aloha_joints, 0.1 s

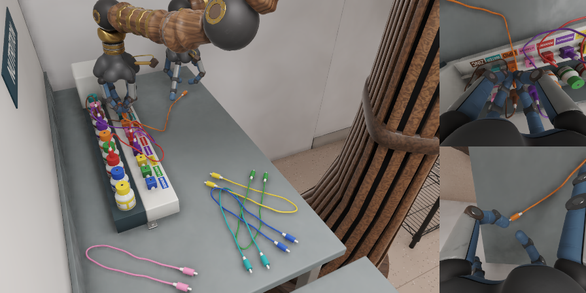R joints 37 31 -78 71 31 -80 33, 644 -149 912, -1 0 -100, 100 0 -1, 26, tips 0 -23 163, 144 0 159, 0 22 163, -146 0 158. L joints 28 38 -65 66 30 -85 8, 738 182 989, 4 5 -100, -93 36 -2, 0, tips 0 12 178, 10 -1 178, 3 -8 180, -10 0 179. Torso joints 707. Base. Camera 219 988 1562, 19 -75 -63, -97 -24 1
[0.487, 0.659, -1.135, 1.157, 0.526, -1.476, 0.135, 0.00, 0.000, 0.012, 0.178, 0.010, -0.001, 0.178, 0.003, -0.008, 0.180, -0.010, 0.000, 0.179, 0.642, 0.547, -1.368, 1.236, 0.548, -1.391, 0.582, 0.13, 0.000, -0.023, 0.163, 0.144, 0.000, 0.159, 0.000, 0.022, 0.163, -0.146, 0.000, 0.158, 0.707, 0.000, 0.000, 0.000]

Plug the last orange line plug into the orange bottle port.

[0.479, 0.656, -1.133, 1.136, 0.523, -1.456, 0.131, 0.00, 0.000, -0.001, 0.170, -0.010, 0.000, 0.165, 0.000, 0.015, 0.164, 0.012, 0.000, 0.165, 0.590, 0.542, -1.351, 1.127, 0.551, -1.299, 0.579, 0.13, 0.000, -0.023, 0.163, 0.147, 0.000, 0.157, 0.000, 0.023, 0.163, -0.146, 0.000, 0.158, 0.708, 0.000, 0.000, 0.000]
